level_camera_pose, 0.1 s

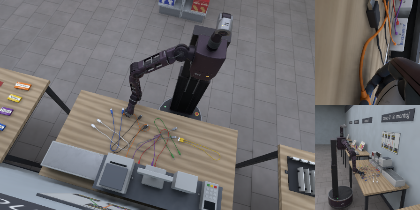R -176 1405 575, -71 67 -20, 27 0 -96, 3, tips 14 25 91, 16 45 92, 6 37 59, -8 34 53, -18 33 48. Base. Camera 2210, 5 90 43, 100 -6 0
R456851394429567480527500404003t500500500i500500500m500500500r500500500l500500500 B500500500

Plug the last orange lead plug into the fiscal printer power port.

R456850394429567480527500404000t504524484i506477479m500500498r500500499l500501499
